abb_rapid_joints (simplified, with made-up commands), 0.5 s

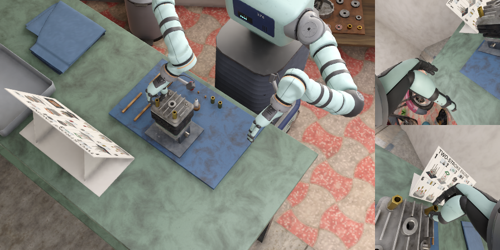R joints 129 33 -99 68 -125 101 -120, 639 -41 244, 2 -1 -100, 87 -50 2, 6, tips 11 26 104, 15 53 105, 6 37 58. L joints 71 73 -15 103 118 -121 70, 539 307 286, 0 0 -100, -98 18 0, 81, tips 13 7 104, 17 -86 105, 3 -86 105. Torso joints 178. Base. Camera 1276 623 1719, -37 -31 -87, -62 79 -2
T_ROB_R: MoveAbsJ [129.0,32.9,-98.9,68.5,-125.3,100.5,-120.4], v10, fine, tool0;
T_ROB_R: g_MoveTo 6.4;
T_ROB_R: Set_thumb [11.1,26.2,103.9];
T_ROB_R: Set_index [15.3,52.9,104.7];
T_ROB_R: Set_middle [5.8,37.4,58.0];
T_ROB_L: MoveAbsJ [71.3,72.9,-14.9,103.4,117.8,-121.1,69.9], v10, fine, tool0;
T_ROB_L: g_MoveTo 80.6;
T_ROB_L: Set_thumb [12.6,7.2,104.3];
T_ROB_L: Set_index [17.4,-86.2,104.9];
T_ROB_L: Set_middle [3.3,-86.0,105.0];
Set_torso [177.6];
Set_base [0.0,0.0,0.0];

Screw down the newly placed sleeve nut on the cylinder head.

T_ROB_R: MoveAbsJ [129.0,32.9,-98.9,68.4,-125.3,100.5,-120.4], v10, fine, tool0;
T_ROB_R: g_MoveTo 0.0;
T_ROB_R: Set_thumb [10.7,39.5,102.5];
T_ROB_R: Set_index [18.5,39.3,102.2];
T_ROB_R: Set_middle [5.8,37.4,57.3];
T_ROB_L: g_MoveTo 80.2;
T_ROB_L: Set_thumb [12.7,7.6,104.2];
T_ROB_L: Set_index [17.4,-86.2,104.7];
T_ROB_L: Set_middle [3.2,-85.8,105.0];
